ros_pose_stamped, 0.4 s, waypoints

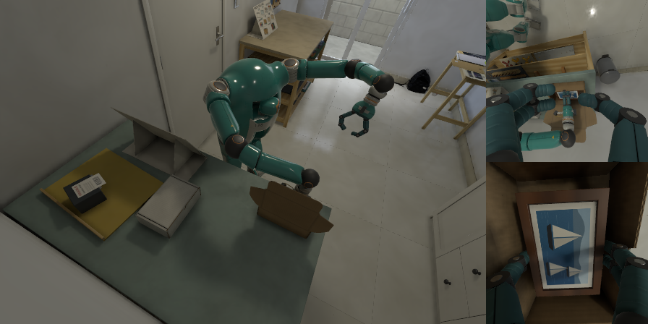R 579 -187 900, -7 -4 -100, -44 90 0, 107, tips 0 -64 146, 12 60 147, -12 59 146. L 509 161 1138, 1 -42 -91, 98 19 -7, 30, tips 0 24 129, 12 -23 131, -12 -23 131. Base. Camera 838 -715 1794, -50 43 -75, 58 81 7
right_pose: {position: {x: 0.5794, y: -0.1871, z: 0.9001}, orientation: {x: 0.224, y: -0.974, z: 0.010, w: 0.038}}
right_gripper: {position: 0.1065}
right_thumb: {thumb_x: 0.0000, thumb_y: -0.0642, thumb_z: 0.1459}
right_index: {index_x: 0.0115, index_y: 0.0596, index_z: 0.1472}
right_middle: {middle_x: -0.0115, middle_y: 0.0592, middle_z: 0.1462}
left_pose: {position: {x: 0.5094, y: 0.1606, z: 1.1377}, orientation: {x: 0.615, y: 0.758, z: -0.164, w: 0.142}}
left_gripper: {position: 0.0297}
left_thumb: {thumb_x: 0.0000, thumb_y: 0.0236, thumb_z: 0.1291}
left_index: {index_x: 0.0115, index_y: -0.0234, index_z: 0.1309}
left_middle: {middle_x: -0.0115, middle_y: -0.0232, middle_z: 0.1310}
base: {forward: 0.0000, left: 0.0000, turn_left: 0.000}

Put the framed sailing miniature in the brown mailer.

right_pose: {position: {x: 0.5794, y: -0.1871, z: 0.8899}, orientation: {x: 0.224, y: -0.974, z: 0.011, w: 0.038}}
right_gripper: {position: 0.0916}
right_thumb: {thumb_x: 0.0000, thumb_y: -0.0492, thumb_z: 0.1479}
right_index: {index_x: 0.0115, index_y: 0.0496, index_z: 0.1482}
right_middle: {middle_x: -0.0115, middle_y: 0.0462, middle_z: 0.1472}
left_pose: {position: {x: 0.5091, y: 0.1608, z: 1.1381}, orientation: {x: 0.615, y: 0.758, z: -0.164, w: 0.143}}
left_gripper: {position: 0.0301}
left_index: {index_x: 0.0115, index_y: -0.0235, index_z: 0.1307}
left_middle: {middle_x: -0.0115, middle_y: -0.0234, middle_z: 0.1311}
